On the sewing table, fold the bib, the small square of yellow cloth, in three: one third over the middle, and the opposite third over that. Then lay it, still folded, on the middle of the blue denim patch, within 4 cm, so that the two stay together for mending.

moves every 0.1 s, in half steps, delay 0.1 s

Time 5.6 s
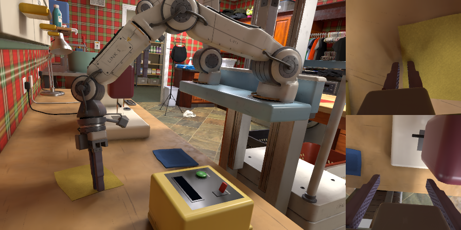C514 R466521485500600500457500590080e526418501 L459586375518596478438529573013e499474401

hold
L502510499499500498487
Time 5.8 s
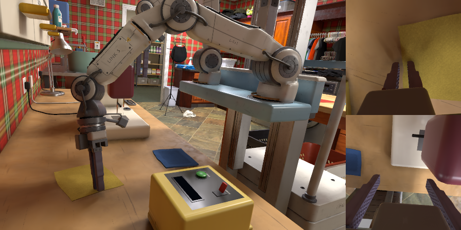C514 R466522485500600500457500590080e526418501 L459586375518596478438529573013e499474401

hold
hold
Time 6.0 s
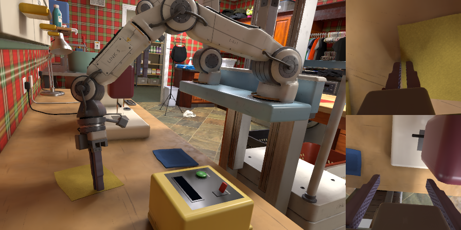C514 R466522485500600500457500590080e526418501 L459586375519596478438529573000e499474401

L500504500497500499500
L497492504
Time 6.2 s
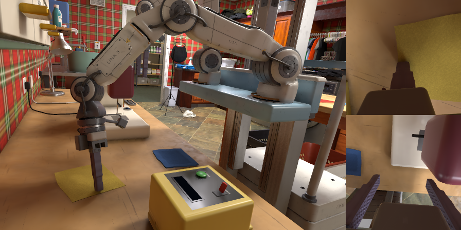C514 R466522485500600500457500590080e526418501 L459586375519596477438530572000e499474402

L492476511496500497500
L483460520495500496500
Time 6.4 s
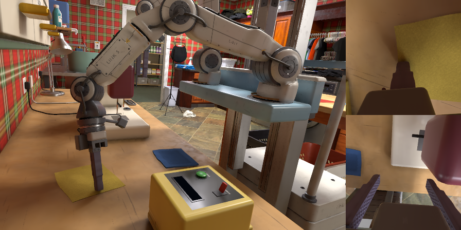C514 R466522485500600500457500590080e526418501 L459586375519595477438530572000e499475402

L475454529494500492500
L468462537494500492500
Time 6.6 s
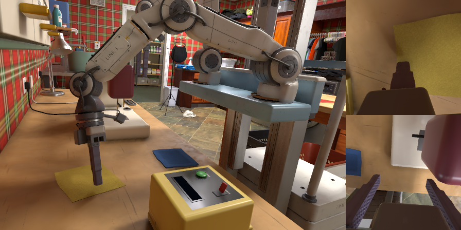C514 R466521485500600500457500590080e526418501 L458582377521595475438532572000e499474403

L464474544492500493500
L462490547492500493500
